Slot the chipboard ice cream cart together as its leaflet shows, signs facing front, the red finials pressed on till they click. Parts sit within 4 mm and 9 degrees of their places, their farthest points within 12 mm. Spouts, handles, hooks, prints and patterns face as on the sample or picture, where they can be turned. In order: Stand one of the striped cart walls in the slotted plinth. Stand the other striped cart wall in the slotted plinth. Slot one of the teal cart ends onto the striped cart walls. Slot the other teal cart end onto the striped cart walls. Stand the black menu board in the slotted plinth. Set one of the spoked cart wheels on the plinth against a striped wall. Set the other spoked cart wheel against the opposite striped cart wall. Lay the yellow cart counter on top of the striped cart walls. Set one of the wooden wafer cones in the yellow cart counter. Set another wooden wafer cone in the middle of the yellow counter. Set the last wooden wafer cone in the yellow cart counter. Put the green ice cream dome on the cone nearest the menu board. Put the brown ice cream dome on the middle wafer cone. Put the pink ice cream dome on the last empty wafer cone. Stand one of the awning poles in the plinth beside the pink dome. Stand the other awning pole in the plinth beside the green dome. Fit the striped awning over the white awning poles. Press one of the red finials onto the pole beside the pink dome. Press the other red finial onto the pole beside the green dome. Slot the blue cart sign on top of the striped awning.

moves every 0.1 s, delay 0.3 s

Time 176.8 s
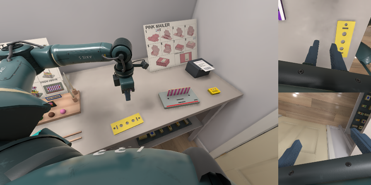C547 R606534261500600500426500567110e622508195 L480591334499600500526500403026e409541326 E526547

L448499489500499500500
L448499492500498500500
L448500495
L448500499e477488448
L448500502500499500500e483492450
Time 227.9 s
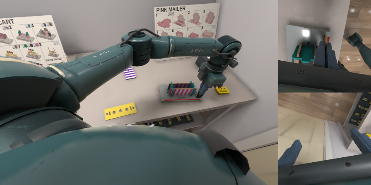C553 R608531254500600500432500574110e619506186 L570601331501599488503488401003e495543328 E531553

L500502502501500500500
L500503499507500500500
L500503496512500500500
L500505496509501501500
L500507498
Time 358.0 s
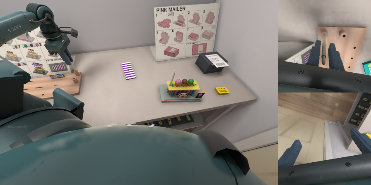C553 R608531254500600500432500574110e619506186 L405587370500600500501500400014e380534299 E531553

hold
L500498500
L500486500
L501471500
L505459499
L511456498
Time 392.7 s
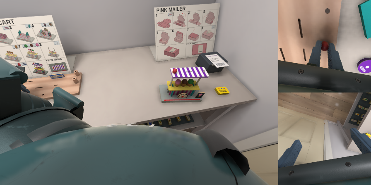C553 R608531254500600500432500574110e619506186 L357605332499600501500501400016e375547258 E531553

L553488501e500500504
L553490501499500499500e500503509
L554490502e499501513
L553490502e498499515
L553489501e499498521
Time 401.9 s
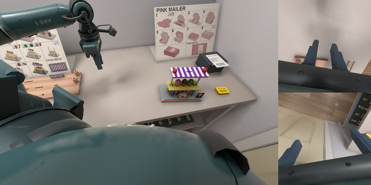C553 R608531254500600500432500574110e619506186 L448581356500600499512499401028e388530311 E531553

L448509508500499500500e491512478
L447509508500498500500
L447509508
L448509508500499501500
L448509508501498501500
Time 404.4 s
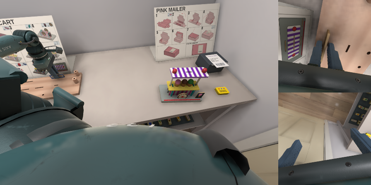C553 R608532254500600500432500574110e619506186 L380607365500600500521500402009e377538291 E531553

L501485500
L505472500
L520469497498501500500e500502500
L537472494497501500500e501502503
L547478494496501500500e503498509
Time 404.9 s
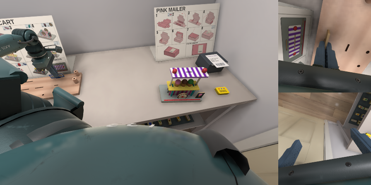C553 R608532254500600500432500574110e619506186 L380605365500600500521500402003e377538290 E531553

L551485492496502499500e504496512
L553488492496502499500e505495514
L553489492496501499500
L553488492495501499500
L552488491495502499500
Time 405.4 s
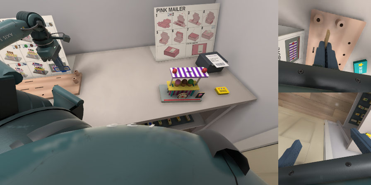C553 R608531254500600500432500574110e619506186 L399591362500600495519495402003e378538293 E531553

L552488491496502499500
L553488492496501499500
L553488492496501499500
L552488492496501499500
L552487492496501499500
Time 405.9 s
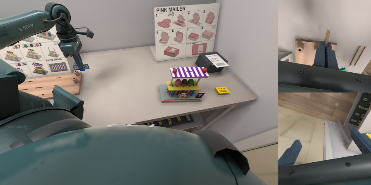C553 R608531254500600500432500574110e619506186 L428585358500599488516488402003e383533304 E531553

L551488492496502499500e526484527
L551489493496502499500e531483528
L552487494496501499500e534484527
L552488493496501499500e536486525
L552488492497501499500
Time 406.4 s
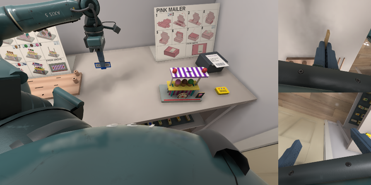C553 R608531254500600500432500574110e619506186 L457578354501598480513480403003e396526321 E531553

L551488493497501499500
L552487493496502499500
L553488493496502500500
L552488493497501500500e548490513
L552488493497501499500e547490509
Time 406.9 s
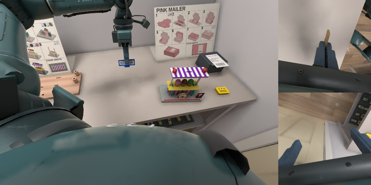C553 R608531254500600500432500574110e619506186 L486571350502596474511474404003e416518334 E531553

L552487493496501499500e549492506
L552488493496501499500e550495503
L552488494497502499500
L553488494497502499500
L552490493497501499500
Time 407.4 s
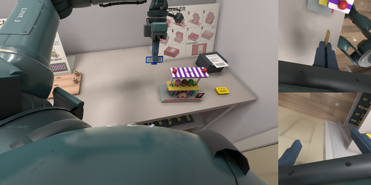C553 R608532254500600500432500574110e619506186 L515564346501594466508466406003e443514341 E531553

L548501494497501499500
L541513495498501499500
L524524497
L508529499
L499519501
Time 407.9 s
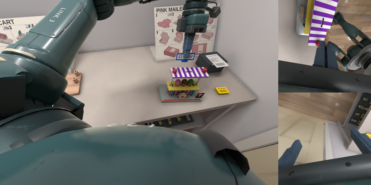C553 R608532254500600500432500574110e619506186 L543560342501591460504460409003e472514338 E531553

L499507501500500500500
hold
L500500500
hold
L500502500
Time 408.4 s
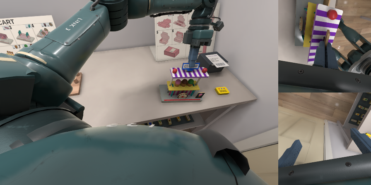C553 R608531254500600500432500574110e619506186 L550570342501591459504459409003e479520337 E531553

L500503500499501500500
L500504500
L500503500
L500502501
L500501502502500500500
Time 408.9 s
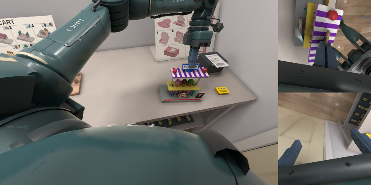C553 R608532254500600500432500574110e619506186 L550571342501591458503458409003e479520337 E531553

L500501501508500500500
L499500499514500500500
L499501497518500500500e491480500
L499501497519500500500
L500502497518500500500
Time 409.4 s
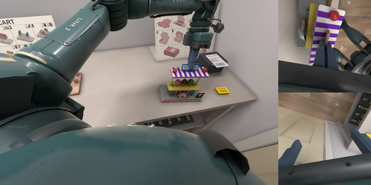C553 R608532254500600500432500574110e619506186 L550572342501594466503466406003e478519337 E531553

L500502497516501500500
L500501498510501500500
hold
L500501500
hold
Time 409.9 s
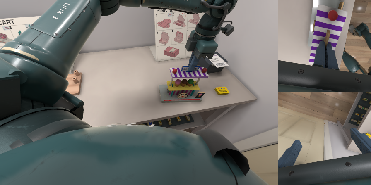C553 R608532254500600500432500574110e619506186 L550572340501600498502498400003e475510336 E531553

hold
L501503499500500501500
L501506498
L500508499
L500508500
hold
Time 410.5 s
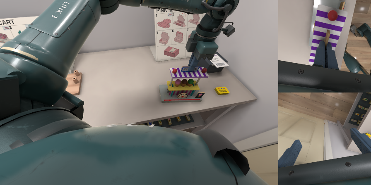C553 R608531254500600500432500574110e619506186 L550572340500600499503499400003e475509336 E531553

hold
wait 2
L499504500
L499501500500500500513
L499500500
hold
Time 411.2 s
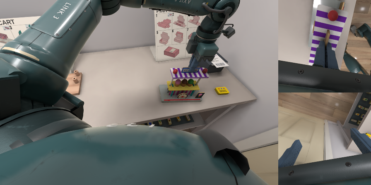C553 R608532254500600500432500574110e619506186 L550573340500600499503499400003e475509336 E531553

hold
L500497500
L500486501
L498473501500500500540
L485467504500500500540
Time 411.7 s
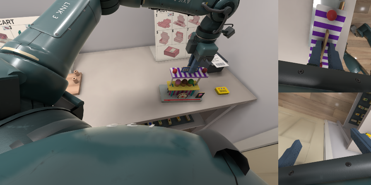C553 R608531254500600500432500574110e619506186 L550573340500600499503499400016e475509336 E531553

L470468507500500501540
L458475510500500500532
L452484511e453490504
L450489512
L452490512499499501500
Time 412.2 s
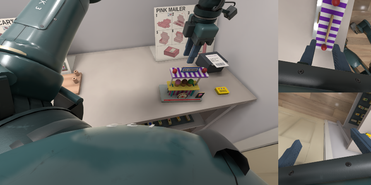C553 R608532254500600500432500574110e619506186 L541558342500600499502499400042e468503336 E531553

L459491510
L469493507
L483496504
hold
hold
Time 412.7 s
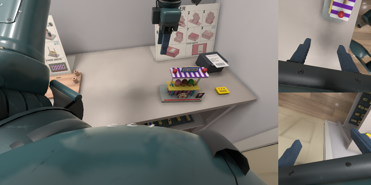C553 R608531254500600500432500574110e619506186 L516552348500600499503499400060e443501337 E531553

hold
hold
hold
hold
hold
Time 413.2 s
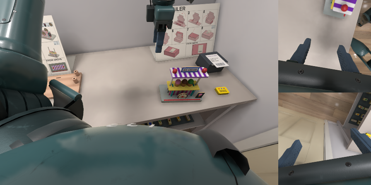C553 R608531254500600500432500574110e619506186 L513551349500600499503499400060e439501336 E531553

hold
hold
hold
hold
hold
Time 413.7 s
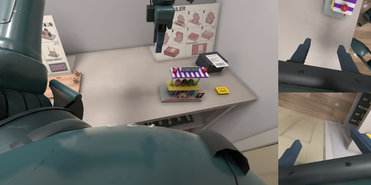C553 R608531254500600500432500574110e619506186 L513552349500600499503499400060e439501336 E531553

done
